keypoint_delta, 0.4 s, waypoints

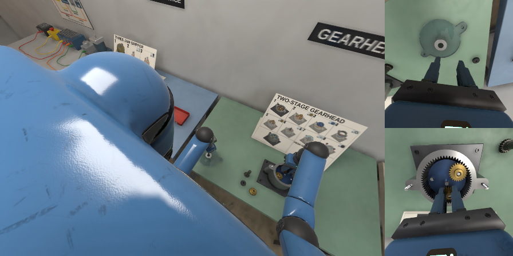R 475 761 245, 1 100 0, -93 1 38, 17. L 91 760 374, 18 95 24, -47 -13 87, 41. Base. Head 52 57. Camera 852, 0 84 55, 100 0 0

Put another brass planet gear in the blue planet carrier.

R500500500515499495486500506 L501500501498501498497501497 B500500500
